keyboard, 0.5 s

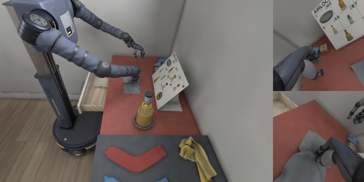R 29 788 943, 0 100 -1, -3 1 100, 0, tips 15 38 125, 21 52 126, 4 53 126, -13 47 122, -28 49 109. L 81 660 1145, 14 99 2, -98 14 -13, 27, tips 15 -26 124, 21 -68 126, 4 -68 125, -12 -68 122, -27 -70 109. Base. Camera 1572, 6 69 72, 100 -8 0

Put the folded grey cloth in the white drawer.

R> r28 s1 L> x1
